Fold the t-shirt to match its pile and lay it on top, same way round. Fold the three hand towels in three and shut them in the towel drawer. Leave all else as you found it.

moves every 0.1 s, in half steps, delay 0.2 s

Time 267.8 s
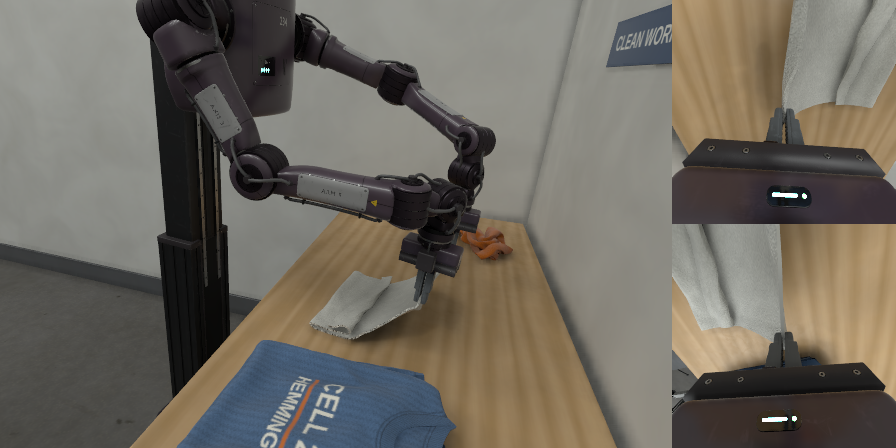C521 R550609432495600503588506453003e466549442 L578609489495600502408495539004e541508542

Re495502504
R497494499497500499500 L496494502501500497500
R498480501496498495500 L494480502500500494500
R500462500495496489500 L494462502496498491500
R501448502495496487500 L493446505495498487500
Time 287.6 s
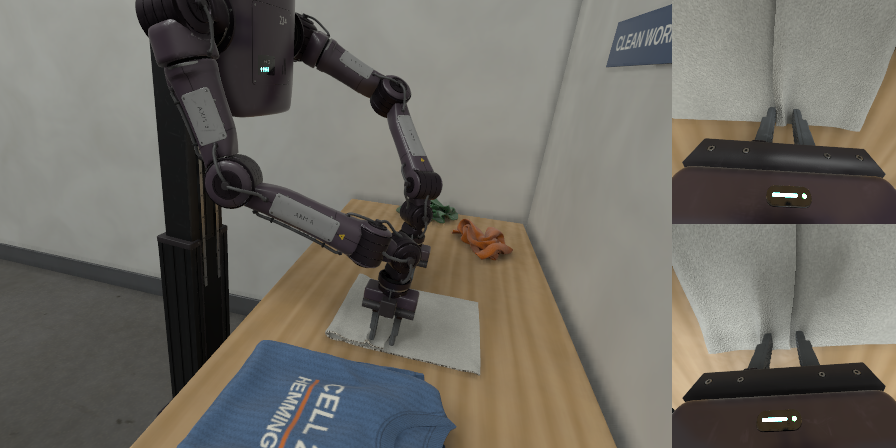C521 R535640440493600501595507470033e454554441 L554640501494600502405494530030e538517548

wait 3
R498488501 L497488499
R498476501501500497500 L497478499499502498500
R499468498500500496500 L500470500500502496500e511478506
R499466498500500494500 L500466500500500496500e511476506
R503462497 L504462498498500496500
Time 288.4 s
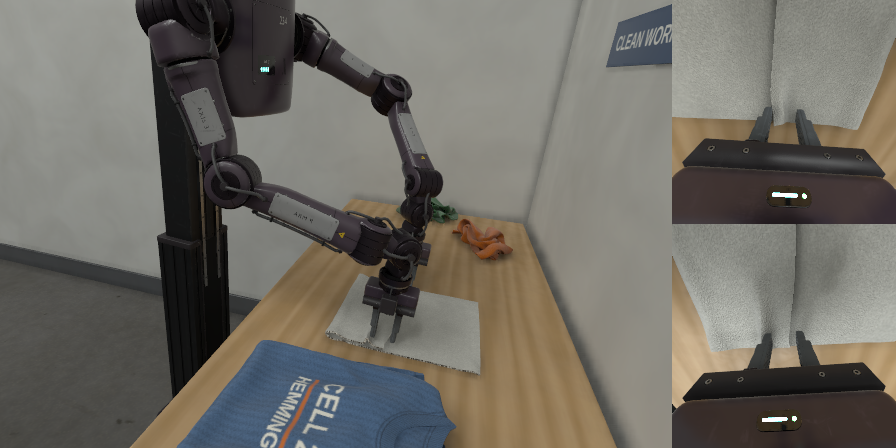C521 R535638440494600502595506470034e453554441 L554638500494600501405494530034e539515549

R506464498499500498500 L506462498
R512464497499500498500 L510466498499500498500
R515466494498500496500 L513466495
R516468491 L516468496499500498500
R515470494499500498500 L515470494498500496500
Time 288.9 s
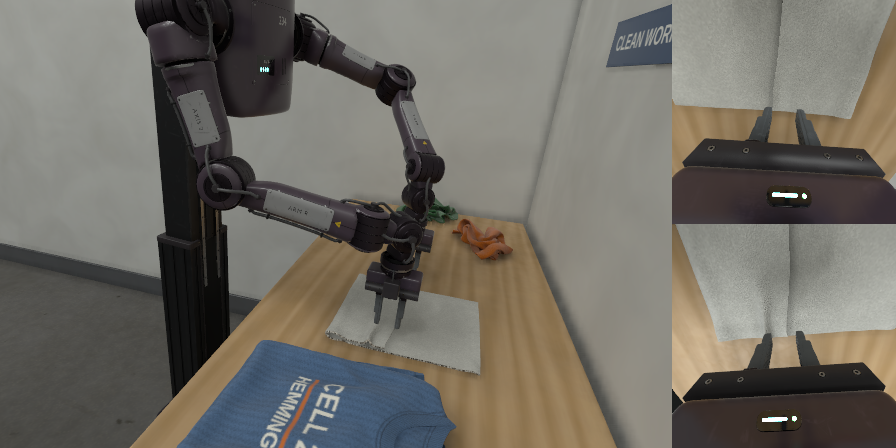C521 R537628439498600501595503470034e450555443 L556628500498600501405497531034e542509553

R513476495 L512476497
R509484496499500498500 L510482498
R504490498 L506490498
L499496498
hold
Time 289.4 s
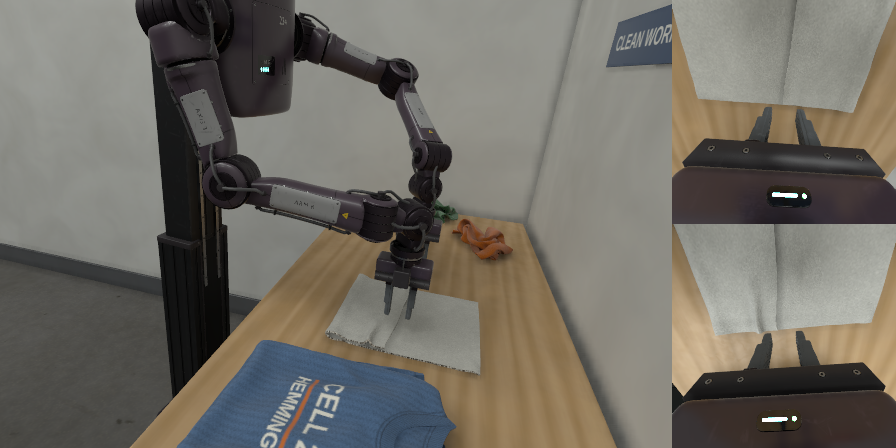C521 R541621437500600500595500470034e452555443 L561621499499600500405499531034e543505554

hold
hold
hold
L497498499
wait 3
R509484490500502500500 L511482489
R522466480501502502500 L526466479500502500500
R534452473501504502500 L540452471503504501500
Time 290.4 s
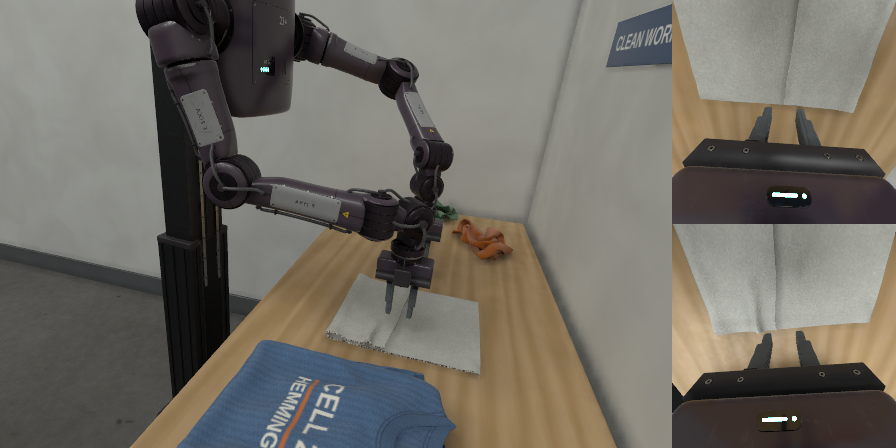C521 R541621437500600500595500470034e453555443 L561621499499600500405499531034e543505554

R540444466501504502500 L548444465503504501500
R542440465501504502500 L551438462501504502500
R542438465501504502500 L552438463501504502500e500470442
R542438465501506502500 L552438463501504502500
R540440466501506502500 L550438464501504502500
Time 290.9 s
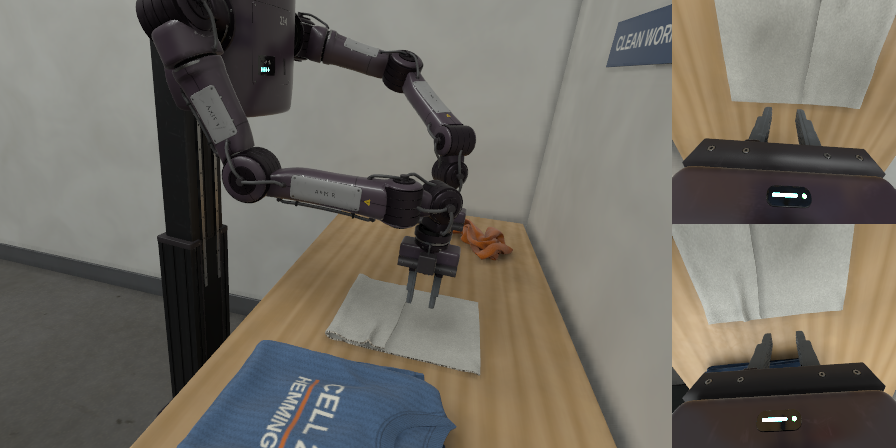C521 R551608430498600501594502467034e463550442 L573608490498600501406498533034e544499546

R538442467501504502500 L546442466501504502500
R535448470501504502500 L542448470503504501500
R527458476 L533458475503504501500
R517468482501502502500 L521468483
R507482491 L506482493
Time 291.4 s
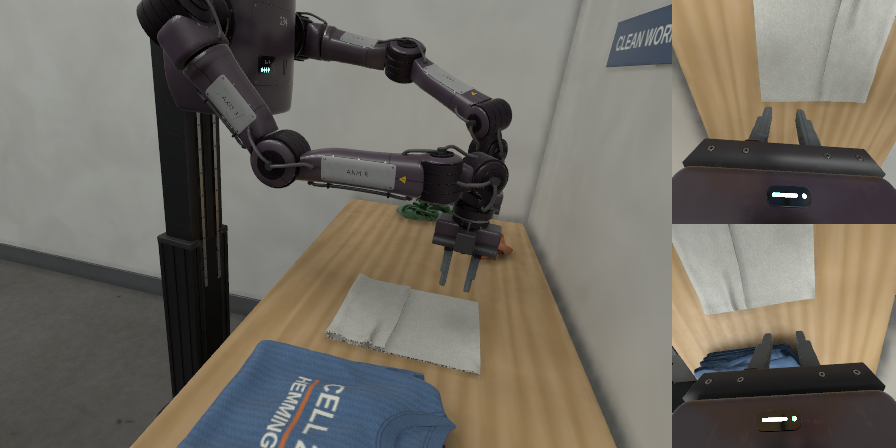C521 R563593420496600502593505462034e477540438 L587593480496600502407495537034e541493528

R500492500 L496492502
hold
hold
hold
hold
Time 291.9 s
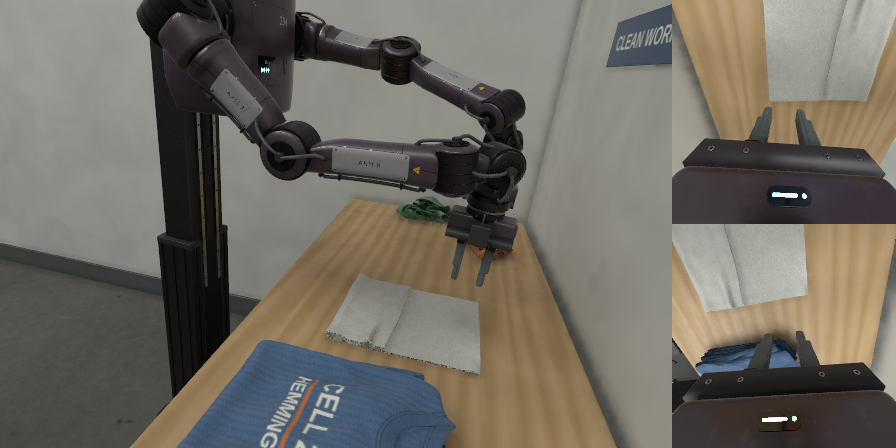C521 R566589418495600503592506462034e481536436 L591588477495600503408495538034e537494519

hold
R496498502
hold
hold
B501500501
B507499508
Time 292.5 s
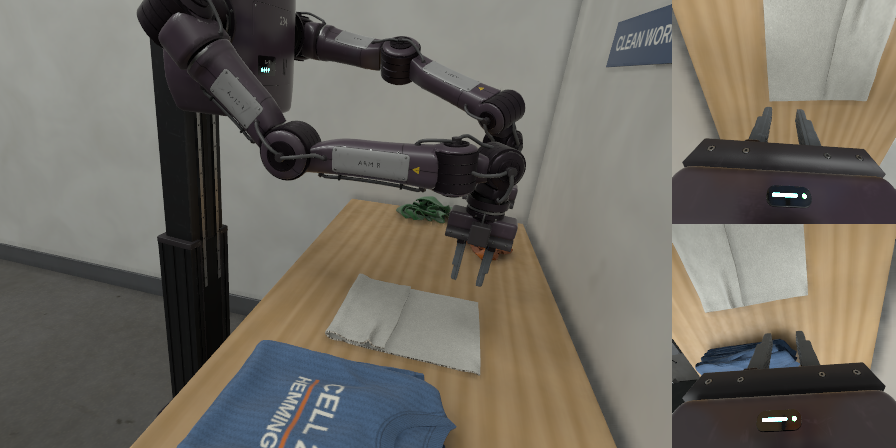C521 R566589418495600503592506462034e481536437 L591589477496600503408495538034e537494519

R496500502 B516497520
B522495528
B522495527
R502500499 B515497518
hold
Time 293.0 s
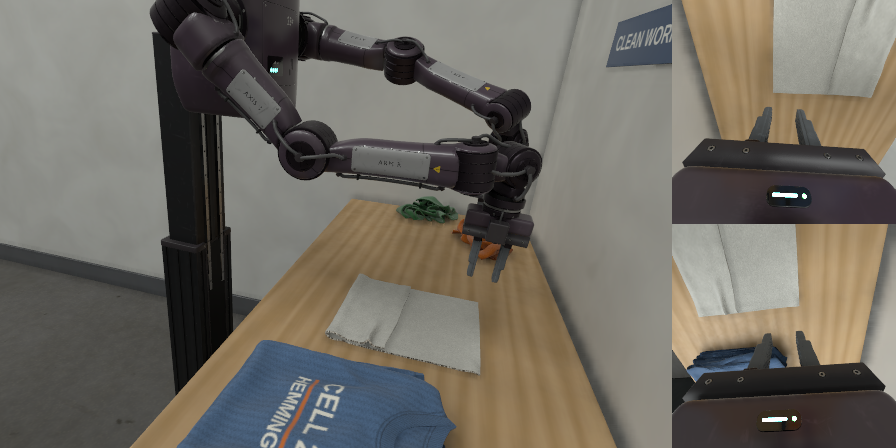C521 R577589423495600502594506468034e490536436 L598589484495600503405495532034e541494521

hold
hold
R492494502499500498500
L492504507
R508504498
